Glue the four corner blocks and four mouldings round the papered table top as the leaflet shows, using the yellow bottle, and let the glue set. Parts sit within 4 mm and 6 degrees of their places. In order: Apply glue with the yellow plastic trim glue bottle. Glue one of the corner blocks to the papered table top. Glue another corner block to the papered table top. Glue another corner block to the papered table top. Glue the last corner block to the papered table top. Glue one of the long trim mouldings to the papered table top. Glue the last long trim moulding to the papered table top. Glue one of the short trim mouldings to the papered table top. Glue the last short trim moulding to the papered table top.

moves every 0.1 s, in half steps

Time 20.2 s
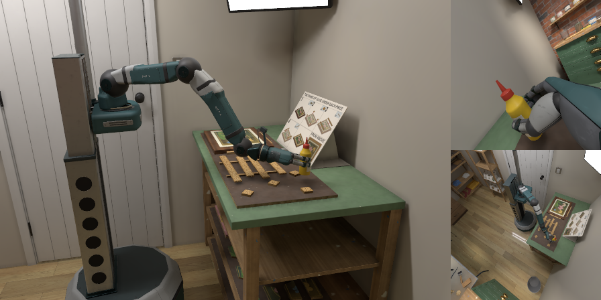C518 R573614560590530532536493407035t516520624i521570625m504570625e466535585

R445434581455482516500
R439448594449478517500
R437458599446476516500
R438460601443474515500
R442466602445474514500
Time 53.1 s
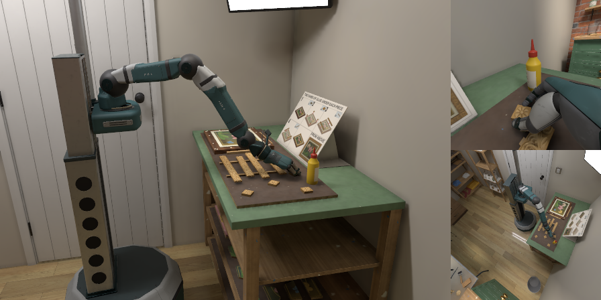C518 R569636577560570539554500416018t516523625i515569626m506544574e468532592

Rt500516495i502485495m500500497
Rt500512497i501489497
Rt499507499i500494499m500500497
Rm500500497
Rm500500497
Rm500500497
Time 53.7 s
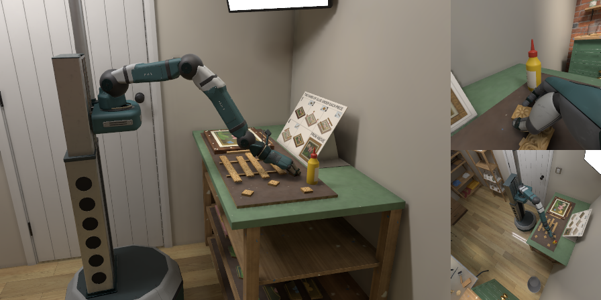C518 R569636576560570539554500416018t516523625i515568625m506544568e468533592

R500494500
R500470500m500500497
R499438503
R497408519498496501500
R491404542499492503500t501507498m500501498
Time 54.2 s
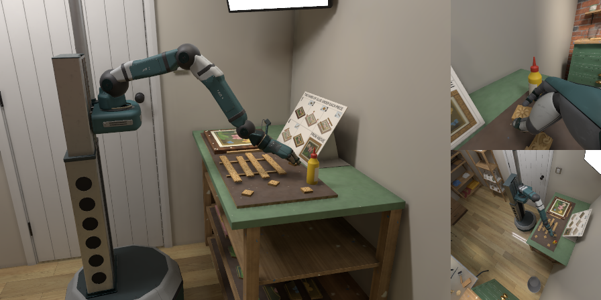C518 R569623579560570539555500417018t515524625i515568625m507544565e465523593

R485436584499486503500t501508498i502492498
R479476617499482503500t501510498i502491498m500501498
R476496637499478503500t501511497i502489497
R475498640499476503500t501513497i501488497
R471500641499476503500t501514497i501486497
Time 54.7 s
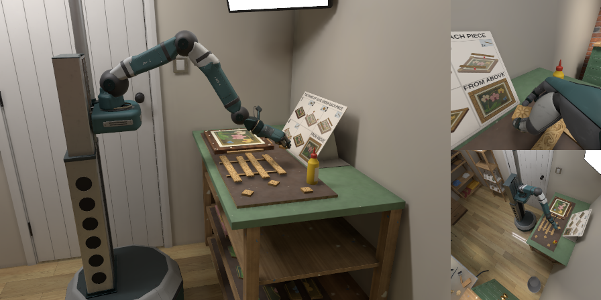C518 R562617609551572548569500427018t516524624i515568625m507545563e462511605

R471500641498476501500t501516496i502485496
R467500641496474502500t501513497i502487497
R462498639497474503500t501515497i502486496
R454498636499476503500t501513497i502487496
R446500632499476503500t501515497i502486496
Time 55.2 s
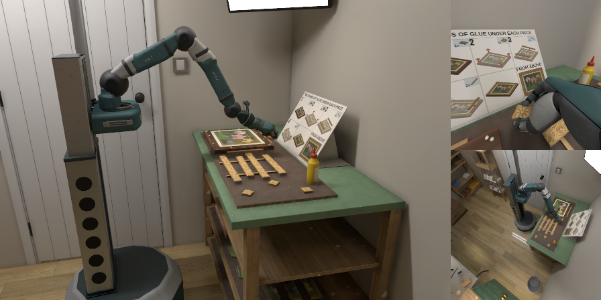C518 R552617643538574556583500444017t516524624i515568625m507545563e460507620

R441500630498474501500t501516496i502485496
R436498628496474502500
R430500626496474502500
R425498622498474501500
R419500620498474501500
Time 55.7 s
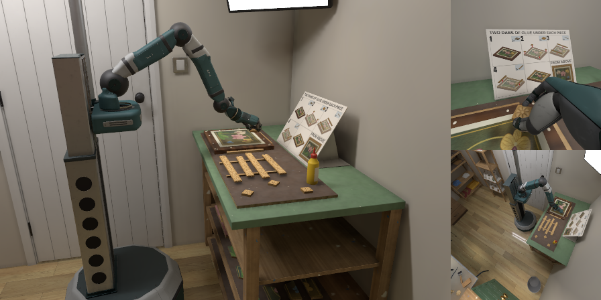C518 R534617674524576561593499464017t516524624i515568625m507545563e454503634

R416498617498474501500
R410500613496474502500
R403500607496472502500
R398498600496472502500
R393498598498472501500
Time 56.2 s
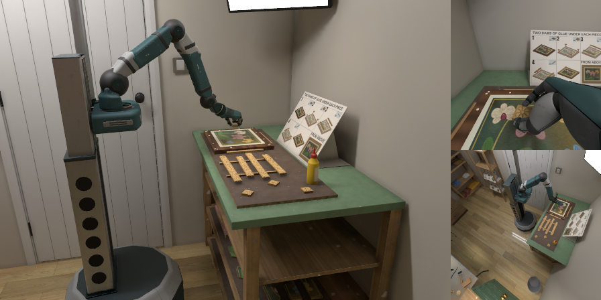C518 R510617700509578562599499487017t516524624i515568625m507545563e446499647

R389500593498472501500
R387500587496472502500
R383498585496470502500
R386502581498472501500
R401520571498476501500
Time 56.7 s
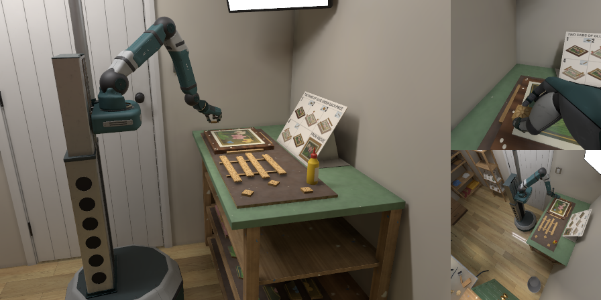C518 R482618720494579560599499512017t516524624i515568625m507545563e435496658

R421538556498480501500
R455552532
R482550514t501514497i502487497
R495530504t501512497i502488497
R498510501500500500500t501507499i501493499
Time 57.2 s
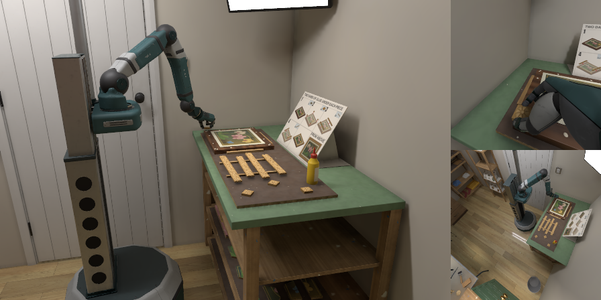C518 R474628726489580559598499518017t516524624i515568625m507545563e434504666

Rt501506499
R500500500
R500502500i501493498
R497506499502500499500
R497512497503502501500
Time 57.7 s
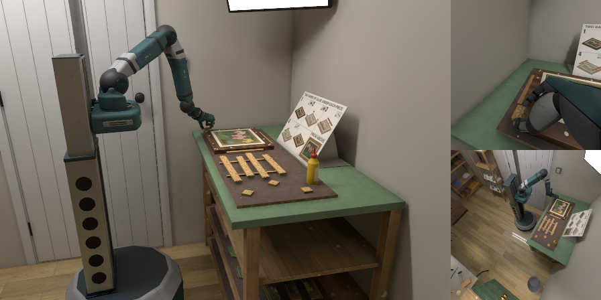C518 R473628726490580560598499518018t516524624i515568625m507545563e434504666

R499516498
R500514500
R500508500
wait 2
Rt500505499i501495499
Rt500502500i500499500
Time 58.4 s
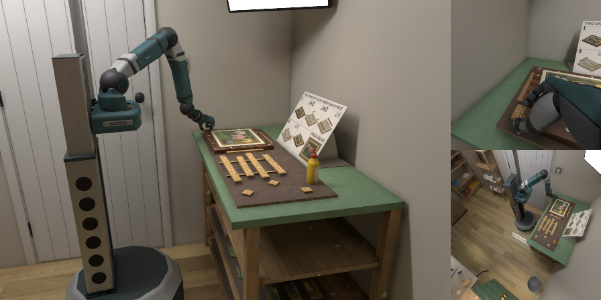C518 R473631725490579560598500518018t516523624i515568625m507545563e435507667

Rt500499500i500501500
Rt500497500i500503500
Rt500495500i500505500m500500501
Rt500491500i500510500m500499505
Rt499494500i500508500m500498507
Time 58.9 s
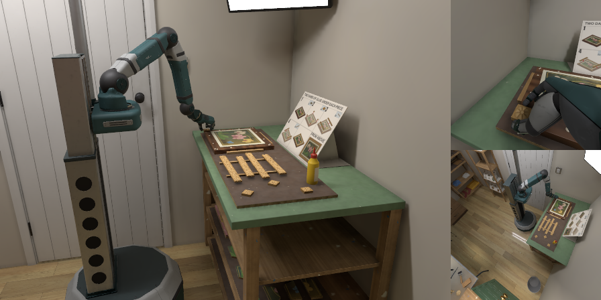C518 R473631725489579560598500518026t516518625i515574625m507545564e435507667

Ri500506500m500498508
Rt499500500i500501500m500500506
Rm500501504
R501496497
R509476490502502499500
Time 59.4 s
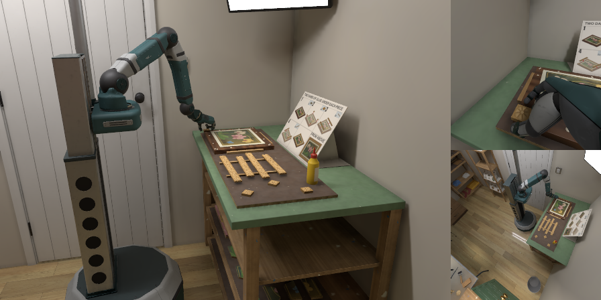C518 R473631725490579560598500518031t515515625i515579625m506544573e435506667

R522458476502508499500m500500501
R550466443503516501500
R574484416504526500500
R588496399504530500500
R591498396504532500500
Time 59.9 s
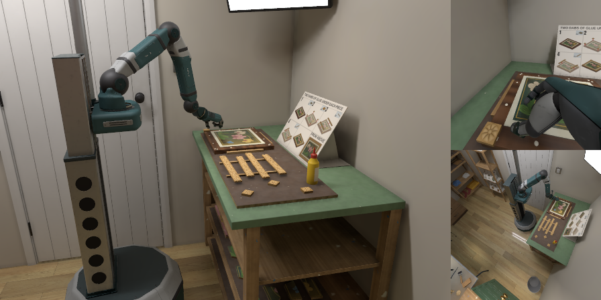C518 R487624710499577563600499502031t515515625i515579625m506544574e440501658

R591498389506532500500
R587498386506532498500
R583498382506532498500
R575498378504532498500
R570496374504532498500
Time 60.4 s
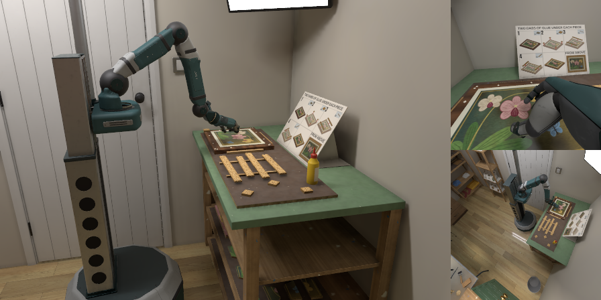C518 R509623683518574565597499474031t515515625i515579625m506544574e450502643

R564496370506532498500
R556498367506532498500
R550498363506532498500
R543496361505532496500
R536496362505532496500
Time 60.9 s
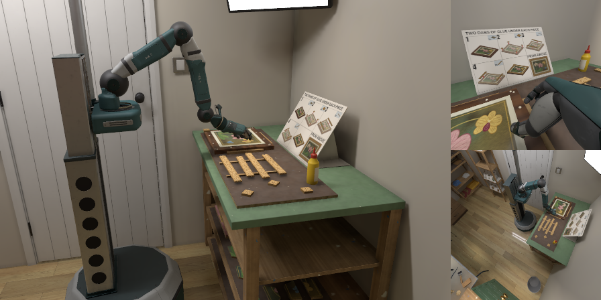C518 R523622650537570561586500448031t515515625i515579625m506544574e456503626

R529498359503532497500
R524498358503532497500
R514498356503532497500
R508498356505532496500
R502498357505532496500
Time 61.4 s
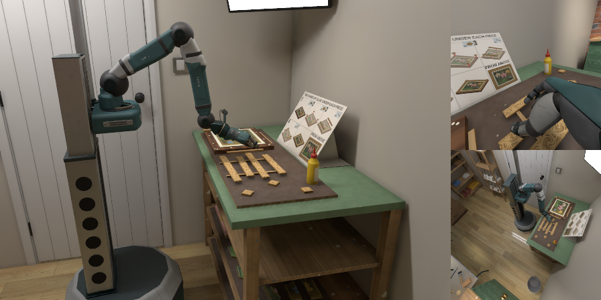C518 R529622615555567551568500427031t515515625i515579625m506544574e458503609

R498498358503530497500
R494498364503530497500
R493498373502528495500
R496498400500520496500
R498498432499514498500
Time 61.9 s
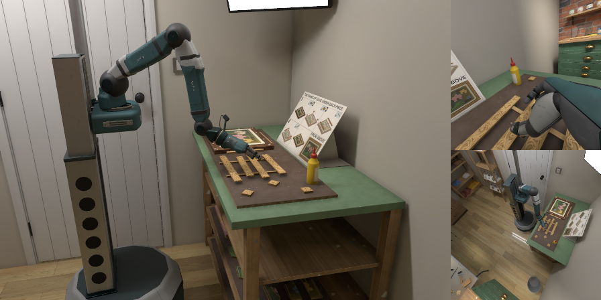C518 R529621583568563538549500413031t515515625i515579625m506544574e457505593

R498498464500508500500
hold
hold
R499500498
hold
R499500498
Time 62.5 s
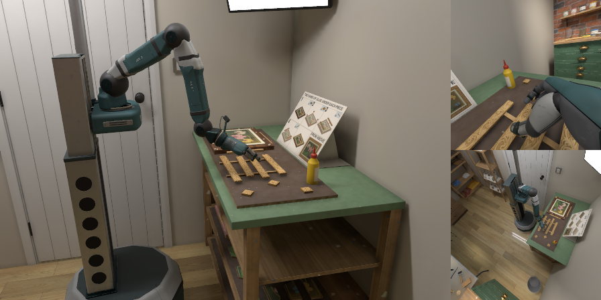C518 R529621579569563536546500411031t515515625i515579625m506544574e456505591

B505500500
B517500498
B534500495
B547500492
B554500491
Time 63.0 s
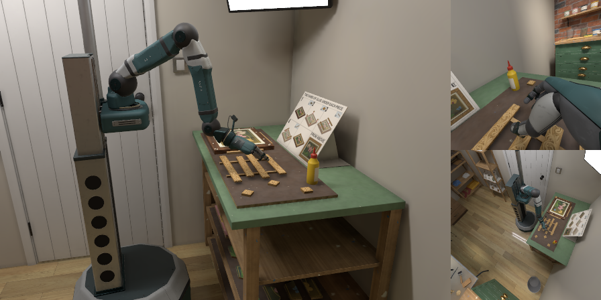C518 R539621580569563535545500411031t515515625i515579625m506544574e467505593

B553499490
B545499491
B532500495
hold
R496496500
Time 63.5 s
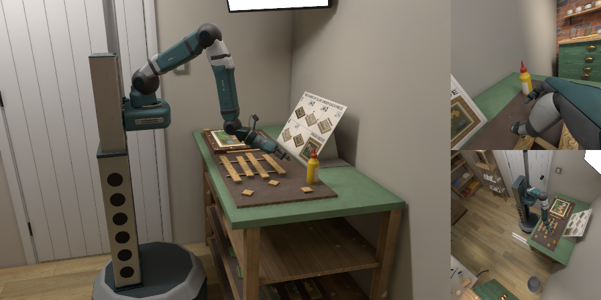C518 R558621582570563533543500410031t515515625i515579625m506544574e485505596

hold
hold
hold
hold
hold
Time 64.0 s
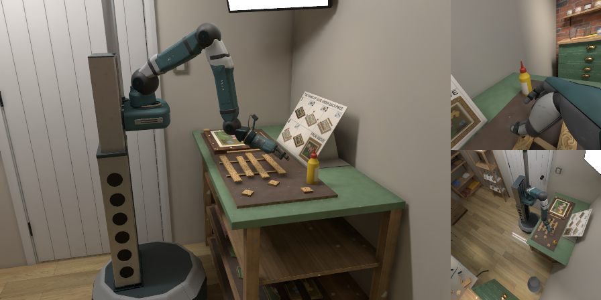C518 R557621582570563533543500410031t515515625i515579625m506544574e485505596

hold
hold
R499500472500506500500t500499500i500501500
R499500440500510500500
R500502405500516500500
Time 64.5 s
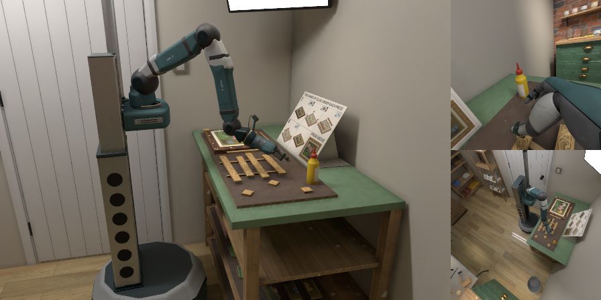C518 R557621576571563531540500408032t515515625i515579625m506544574e484505594

R501502381500520500500t500499500
R499504366500522500500
R500504362500522500500
R502508367498520501500
R505516381498516501500
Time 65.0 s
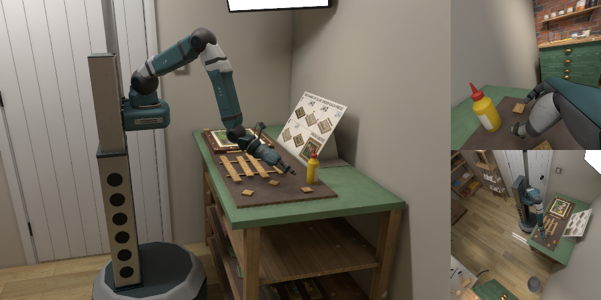C518 R558622544575563518523500403033t515514625i515579625m506544574e481510580

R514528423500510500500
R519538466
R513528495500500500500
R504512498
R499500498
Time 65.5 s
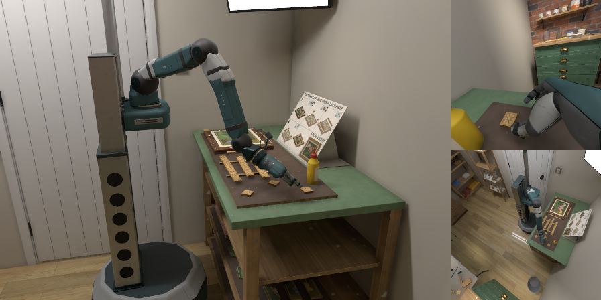C518 R562628535576563515519500402033t515514625i515579625m506544574e482518576

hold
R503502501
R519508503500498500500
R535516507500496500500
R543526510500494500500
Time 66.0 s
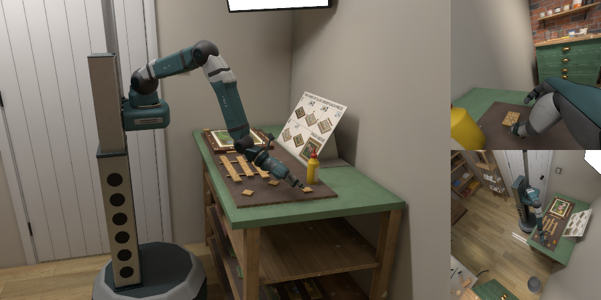C518 R565630535576563516520500402033t515514625i515579625m506544574e484521576

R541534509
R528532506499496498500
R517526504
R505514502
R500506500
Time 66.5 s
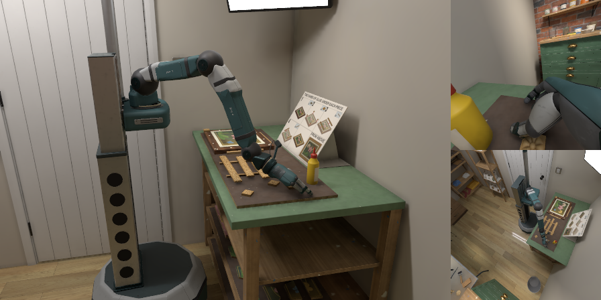C518 R572637537576563518523500403033t516514625i515579625m506544574e487529577

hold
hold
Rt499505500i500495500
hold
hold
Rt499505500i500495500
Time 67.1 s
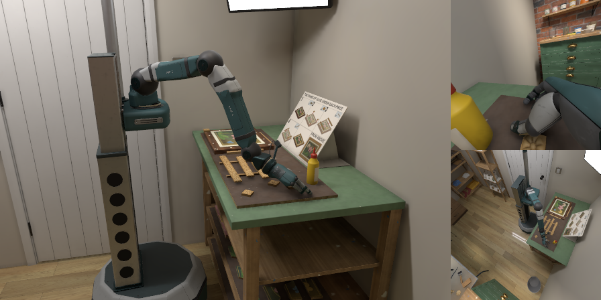C518 R572637537576563518523500403028t516517625i515576625m506544574e487529577

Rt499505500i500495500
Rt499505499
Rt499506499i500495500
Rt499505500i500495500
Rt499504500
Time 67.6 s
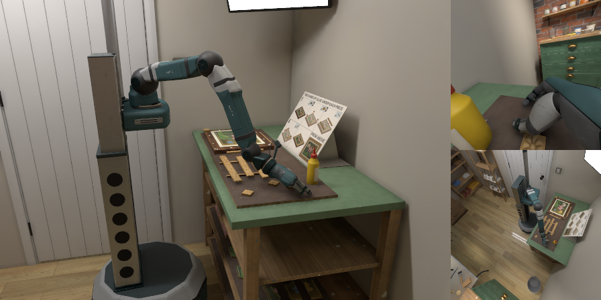C518 R572637537576563518523500403019t516523624i516571626m507544574e487529577

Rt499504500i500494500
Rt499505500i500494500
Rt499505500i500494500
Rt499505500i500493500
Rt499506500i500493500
